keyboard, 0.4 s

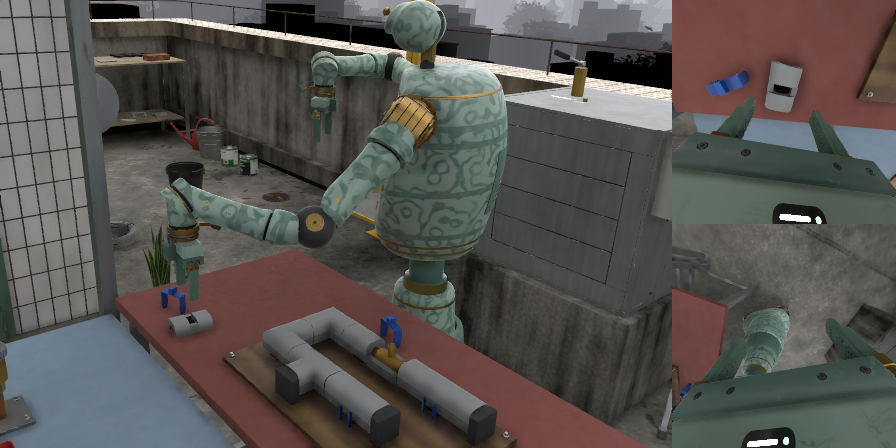R -27 463 2000, 0 100 0, 28 0 96, 110. L -314 659 1293, 1 100 0, 53 -1 -85, 76. Base. Camera 768, 1 36 93, 100 -3 0

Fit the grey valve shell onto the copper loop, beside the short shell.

L> f43 s2
